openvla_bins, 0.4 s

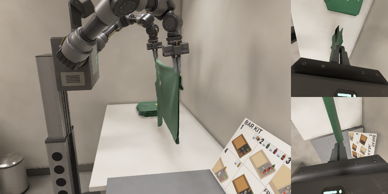R 146 -120 935, 14 95 29, 98 -16 7, 4. L 79 -288 1535, 14 95 29, 98 -16 6, 5. Base. Camera 1470, -2 -96 -27

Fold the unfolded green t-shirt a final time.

111 147 131 126 126 136 3 110 147 131 127 126 137 15 128 128 128
